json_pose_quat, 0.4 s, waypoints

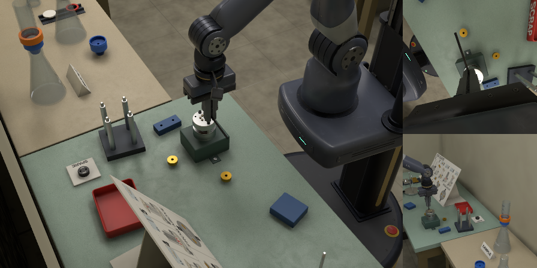R 414 36 137, 0 1 -100, 99 11 0, 3. Base. Camera 741 886 1009, -24 -66 -72, -93 36 -2
{"arm": {"position": [0.414, 0.036, 0.137], "rotation": [0.001, -0.665, -0.746, -0.003], "gripper": 0.003}, "base": [0.000, 0.000, 0.000]}

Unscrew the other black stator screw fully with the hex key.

{"arm": {"position": [0.409, 0.033, 0.136], "rotation": [0.002, -0.281, -0.960, -0.002], "gripper": 0.000}}
